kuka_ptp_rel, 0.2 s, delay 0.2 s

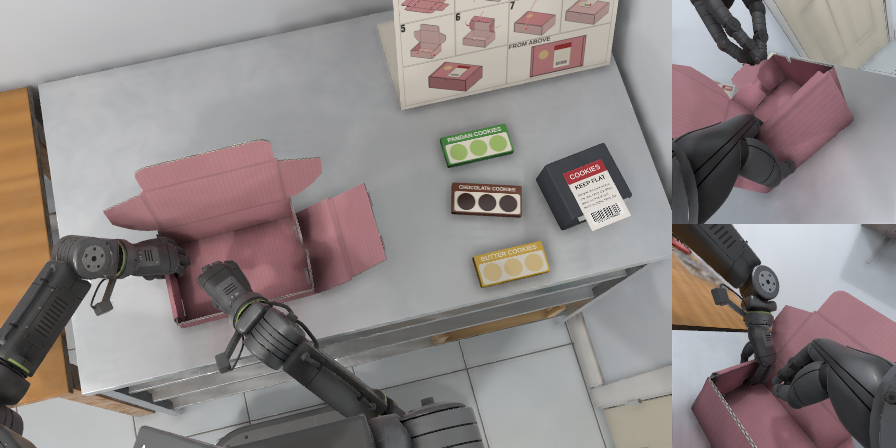R joints -4 7 -40 123 -10 -58 21, 404 49 124, 29 26 -92, 86 36 37, 0, tips 12 35 103, 18 42 105, 3 41 104, -11 42 102, -24 44 92. L joints 40 39 -62 83 90 -57 -66, 468 121 23, 0 -5 -100, 0 100 -5, 3, tips 13 -33 103, 16 -49 104, 4 -50 103, -11 -49 101, -23 -50 92. Torso joints 798. Base. Camera 83 -88 1402, 28 -7 -96, -23 -97 0

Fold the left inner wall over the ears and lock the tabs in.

R: PTP_REL {A1 2.04, A2 0.89, A3 -2.48, A4 -2.36, A5 -0.54, A6 0.60, A7 4.51}
R: GRIP(0.6)
L: PTP_REL {A1 -0.04, A2 -0.05, A3 -0.02, A4 -0.10, A5 -0.01, A6 0.05, A7 -0.08}
L: GRIP(0.0)
